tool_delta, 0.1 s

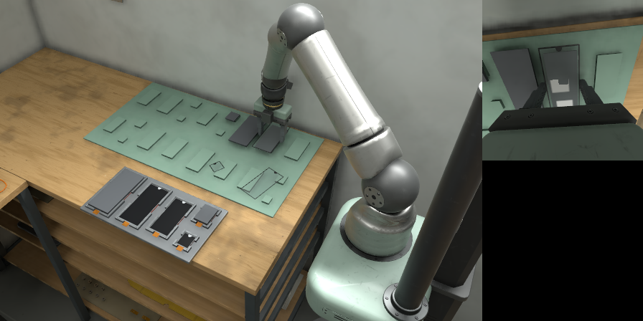R 85 955 1138, 0 100 0, 87 0 -50, 67. Base. Camera 990, -1 69 73, 100 1 0

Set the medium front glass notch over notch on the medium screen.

R478490484500500500495 B500500500
